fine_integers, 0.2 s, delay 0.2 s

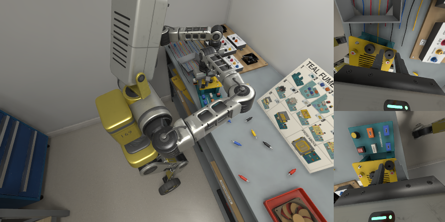R 413 58 955, 0 0 -100, -96 27 0, 30. L 553 167 955, 0 0 -100, 96 -27 0, 31. Base. Camera -1 -421 1640, 18 53 -83, 88 -47 -10
41316,5784,95458,-18930,25044,-26,2957,55257,16726,95473,25034,18922,52,3051,0,0,0

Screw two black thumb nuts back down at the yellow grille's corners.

41304,5779,95419,-27411,15320,12,0,55264,16733,95521,15315,27414,67,0,-1,2,1
